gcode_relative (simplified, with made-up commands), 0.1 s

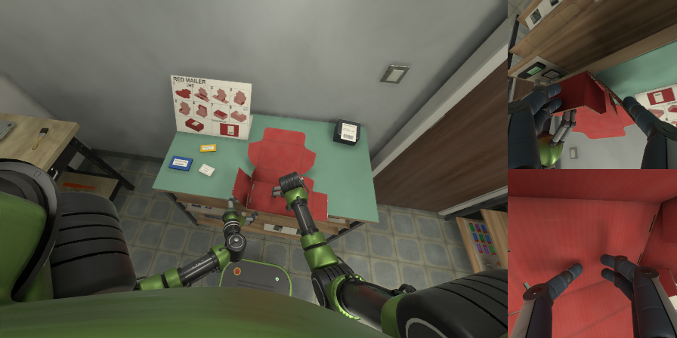R 481 -43 29, 18 39 -90, -9 92 38, 25, tips 0 -23 146, 12 20 147, -12 20 147. L 387 102 59, 71 -23 -66, 50 83 24, 90, tips 0 54 145, 12 -53 147, -12 -53 146. Base. Camera 93 15 935, 49 8 -87, 17 -99 0

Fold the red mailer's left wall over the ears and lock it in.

T1 G91 G1 X0.0 Y0.0 Z0.0 A0.0 B0.0 C0.0 S50.7
T2 G91 G1 X3.5 Y-6.0 Z3.6 A2.6 B-0.4 C-0.6 S89.7
